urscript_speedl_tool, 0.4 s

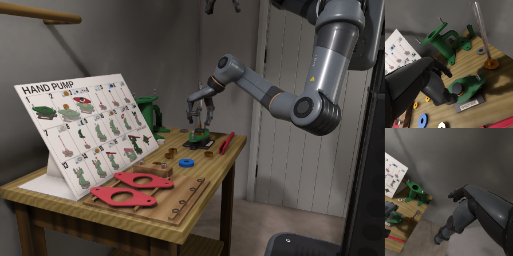R 114 -156 1181, 0 100 0, -91 0 41, 96, tips 17 -13 122, 29 106 123, 6 107 125, -18 107 121. L 27 243 1007, -1 100 0, 96 1 -26, 30, tips 16 -15 124, 26 -78 126, 6 -44 75, -13 -40 67. Base. Camera 326, 0 26 97, 100 -1 0

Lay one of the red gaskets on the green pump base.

speedl(in_tool([0.000, 0.000, 0.000, 0.00, 0.00, 0.00]), a=5) # right
rq_move(0) # right
set_thumb([0.000, 0.000, 0.000]) # right
set_index([0.000, 0.000, 0.000]) # right
set_middle([0.000, 0.000, 0.000]) # right
set_ring([0.000, 0.000, 0.000]) # right
speedl(in_tool([0.001, 0.000, -0.018, 0.00, 0.00, 0.00]), a=5) # left
rq_move(177) # left
set_thumb([0.000, 0.000, 0.000]) # left
set_index([0.000, 0.000, 0.000]) # left
set_middle([0.000, 0.000, 0.000]) # left
set_ring([0.000, 0.000, 0.000]) # left
set_base([0.000, 0.000, 0.000])
